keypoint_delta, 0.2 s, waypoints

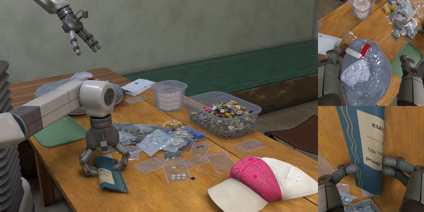R -178 588 1067, 0 100 0, -97 0 -24, 46, tips 0 -33 129, 12 31 131, -12 31 131. L -298 351 1633, 48 84 -26, -32 -10 -94, 126, tips 0 76 145, 12 -74 147, -12 -74 147. Camera 590, -1 34 94, 100 4 0

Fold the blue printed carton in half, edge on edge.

R500500500492501498508500502t500504500i500496499m500497499 L500500500t500499500i500500500m500499500
